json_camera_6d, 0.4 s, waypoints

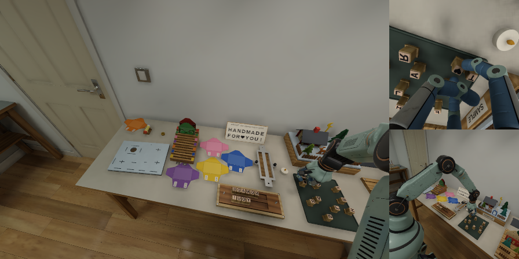R 540 257 719, 0 71 70, 36 -66 66, 33, tips 0 29 102, 19 12 146, -20 12 147. Base. Head 11 44. Camera 737, 0 -71 -70
{"arm": {"position": [0.540, 0.257, 0.719], "rotation": [-0.935, -0.250, 0.253, 0.355, -0.659, 0.663], "gripper": 0.033, "thumb": [0.000, 0.029, 0.102], "index": [0.019, 0.012, 0.146], "middle": [-0.020, 0.012, 0.147]}, "base": [0.000, 0.000, 0.000], "head": [0.191, 0.776]}

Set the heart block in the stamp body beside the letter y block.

{"arm": {"position": [0.540, 0.263, 0.725], "rotation": [-0.934, -0.251, 0.254, 0.358, -0.658, 0.662], "gripper": 0.034, "thumb": [0.000, 0.029, 0.102], "index": [0.019, 0.011, 0.146], "middle": [-0.020, 0.012, 0.147]}, "base": [0.000, 0.000, 0.000], "head": [0.191, 0.776]}
